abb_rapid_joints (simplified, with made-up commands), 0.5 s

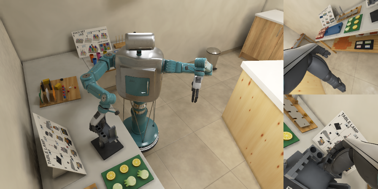R joints 98 17 -80 70 51 -102 88, 636 -155 206, -5 1 -100, 73 -68 -5, 21, tips 16 26 124, 22 62 125, 5 63 126. L joints 132 109 -81 136 95 -94 27, 310 420 302, 0 0 -100, -100 0 0, 96, tips 15 12 123, 21 -106 124, 4 -106 125. Torso joints 283. Base. Camera 1310 196 1129, -75 -10 -66, -15 99 3
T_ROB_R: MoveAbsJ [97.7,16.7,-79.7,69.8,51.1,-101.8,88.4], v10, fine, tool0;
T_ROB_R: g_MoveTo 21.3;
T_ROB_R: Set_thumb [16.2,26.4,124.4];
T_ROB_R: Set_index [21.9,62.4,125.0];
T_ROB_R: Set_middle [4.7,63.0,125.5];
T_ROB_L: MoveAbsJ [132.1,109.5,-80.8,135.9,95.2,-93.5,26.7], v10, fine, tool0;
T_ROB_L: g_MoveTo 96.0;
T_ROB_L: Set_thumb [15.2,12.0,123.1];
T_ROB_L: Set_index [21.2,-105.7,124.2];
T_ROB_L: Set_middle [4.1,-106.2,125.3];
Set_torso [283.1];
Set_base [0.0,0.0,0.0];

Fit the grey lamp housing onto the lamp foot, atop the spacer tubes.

T_ROB_R: MoveAbsJ [96.6,16.4,-80.0,69.2,50.5,-101.3,88.8], v30, fine, tool0;
T_ROB_R: g_MoveTo 6.5;
T_ROB_R: Set_thumb [18.4,50.5,116.4];
T_ROB_R: Set_index [20.7,48.5,120.3];
T_ROB_R: Set_middle [4.8,54.9,122.5];
Set_base [0.1,0.1,0.0];
